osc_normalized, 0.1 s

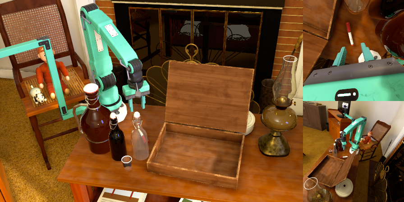R 252 46 188, -5 -1 -100, -13 -99 2, 46. Camera 1433 -479 1129, -73 37 -58, 49 87 -6

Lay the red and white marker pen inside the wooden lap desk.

[-0.024, 0.028, -0.140, 0.000, 0.000, 0.000, 0.17]
